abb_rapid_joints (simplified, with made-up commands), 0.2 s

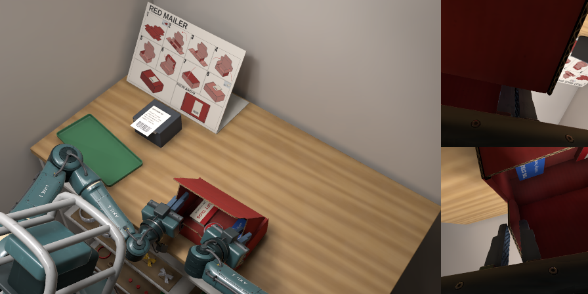R joints 95 41 -98 130 31 -86 98, 501 -119 914, 85 0 -52, 3 100 4, 16. L joints 85 28 -115 123 -12 -102 113, 510 99 884, 99 8 -5, -9 100 -3, 2. Torso joints 261. Base. Camera -123 -514 2141, 51 39 -76, 62 -78 1
T_ROB_R: MoveAbsJ [94.7,40.8,-97.8,129.8,31.0,-86.0,97.5], v10, fine, tool0;
T_ROB_R: g_MoveTo 15.5;
T_ROB_L: MoveAbsJ [84.9,28.5,-114.7,123.4,-11.7,-102.2,112.9], v10, fine, tool0;
T_ROB_L: g_MoveTo 2.4;
Set_torso [261.2];
Set_base [0.0,0.0,0.0];

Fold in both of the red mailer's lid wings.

T_ROB_R: MoveAbsJ [98.6,42.5,-92.8,130.4,46.3,-86.8,91.5], v150, fine, tool0;
T_ROB_L: MoveAbsJ [84.7,28.3,-115.0,123.1,-12.7,-102.4,113.2], v10, fine, tool0;
T_ROB_L: g_MoveTo 3.8;
